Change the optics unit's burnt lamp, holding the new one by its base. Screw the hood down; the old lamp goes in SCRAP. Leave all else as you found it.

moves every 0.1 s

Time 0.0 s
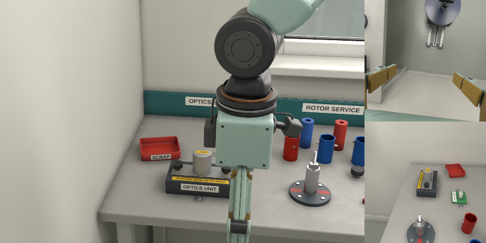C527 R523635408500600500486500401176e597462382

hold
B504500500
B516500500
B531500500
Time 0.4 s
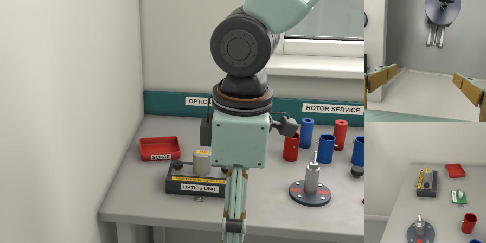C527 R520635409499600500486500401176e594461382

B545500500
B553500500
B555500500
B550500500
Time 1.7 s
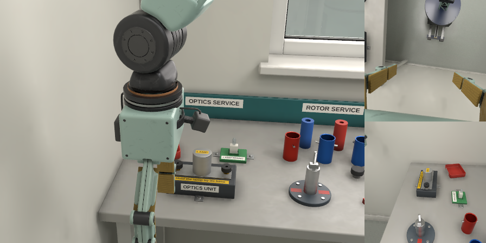C527 R488635413500600500486500401176e562462387

R501500516500505500460
R502500533500510500460
R503500549500515500460
R503500556500517500460
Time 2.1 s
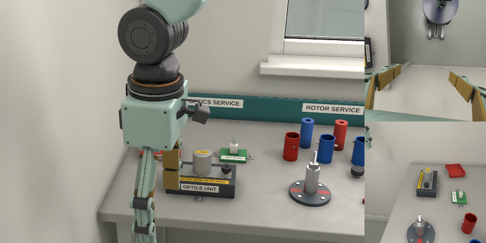C527 R489635425500600500474500403149e562463393

R503500560500518500460
R504501561501519500460
R504500560502519500460
R504499561502518500460
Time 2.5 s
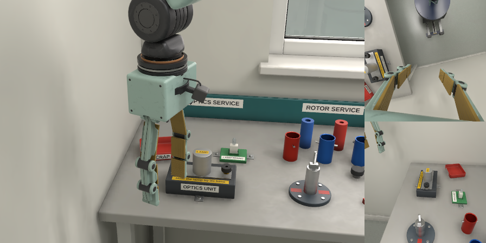C527 R491635447500600498452499413098e563468408

R503501561502518500460
R503501561502519500460
R503501560502519500474
R503502561502518500500
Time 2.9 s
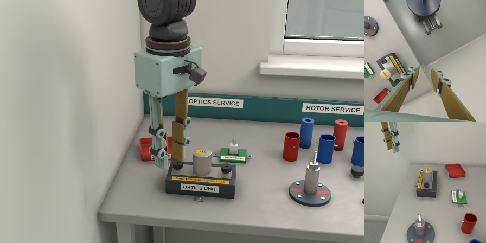C527 R493635475500600498427499431036e564474422

R503504560502518500500
R504506560502518500500
R503509560503519501500
R503514558503518501500
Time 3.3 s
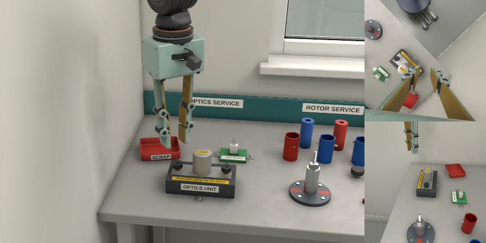C527 R495637501500600498412499453036e564483436

R503521551502514500500
R502527542502510500500
R500530526
R500527510
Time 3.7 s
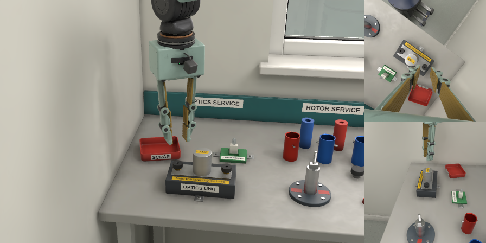C527 R496647518501600498405500468036e562496449

R500517502
hold
R499500499
hold
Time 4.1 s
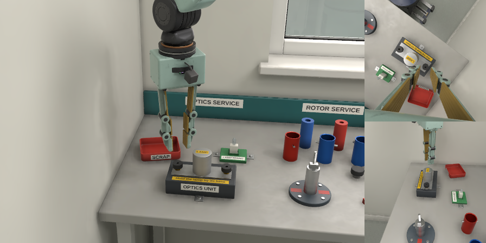C527 R496651519500600500406500467036e561497450

hold
hold
R500510500
R500521500
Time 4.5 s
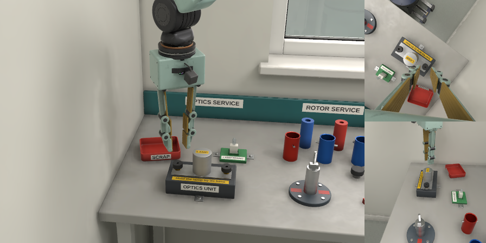C527 R496653519500600500406500467036e561497450

R500529500
R500528500
R500525499
R500521500
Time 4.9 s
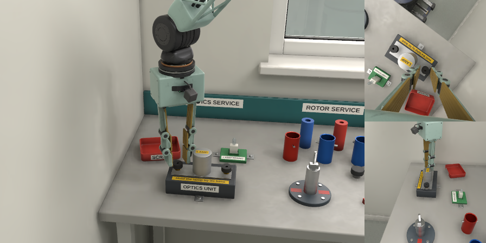C527 R496665519500600500406500467036e558504453

R500511500
R500503500
hold
hold
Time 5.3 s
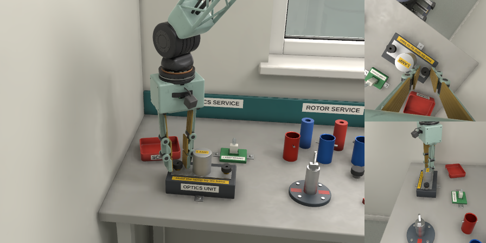C527 R496667519500600500406500467036e557505454

R500500500500500500481
hold
hold
hold
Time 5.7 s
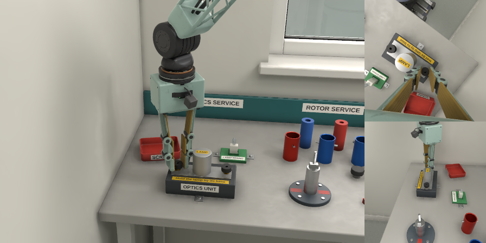C527 R496667519500600500406500467026e557505454

R500500500500498500500
R500500500500483500500
R500500500500468500500
R500500500500460500500
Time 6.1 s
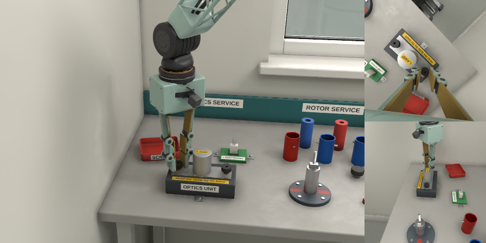C527 R496667519500600500416500446025e557505454

R500500500500459500490
R500500500500459500500
R500500500500459500500
R500500500500458500500
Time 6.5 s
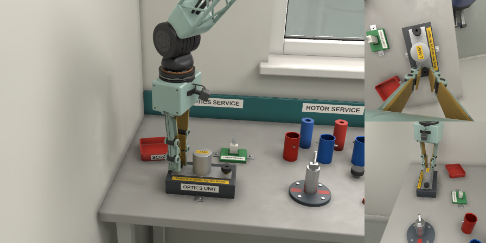C527 R496667519500600500461500408025e557505454

R500500500500458500500
R500500500500459500500
R500500500500459500500
R500500500500459500500
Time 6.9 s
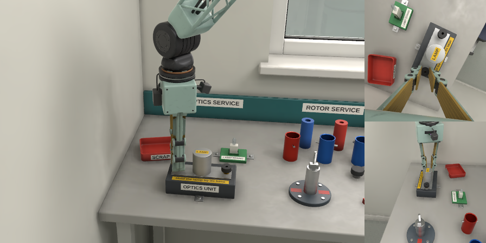C527 R496667519500600500521500402025e557505454

R500500500500459500500
R500500500500459500500
R500500499500458500500
R500500499500477500510
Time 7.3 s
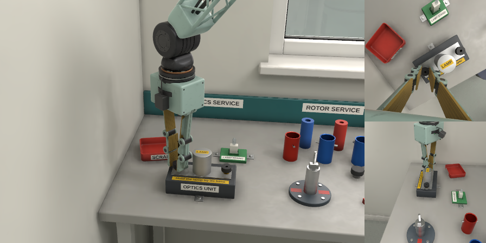C527 R496667519500600500568500426025e557505454

R500500499500509500508
R499500500500533500500
R499500500500542500500
R500500500500542500500
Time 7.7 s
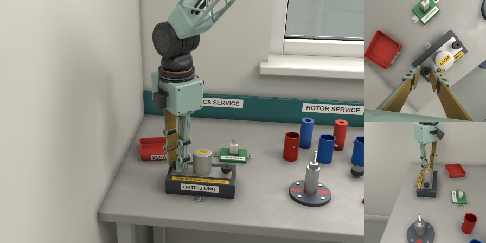C527 R496667519500600500555500416033e557505454

R500500500500542500500
R500500500500541500500
R500501500500541500500
R500500500500541500500
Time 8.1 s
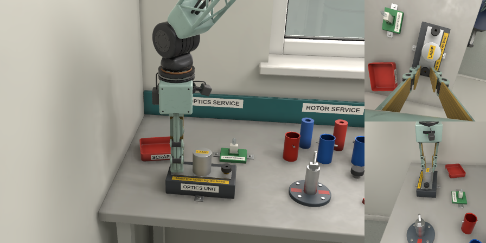C527 R496667519500600500489500401033e557505454

R500500500500541500500
R500500500500541500500
R500500500500542500500
R500500500500542500500
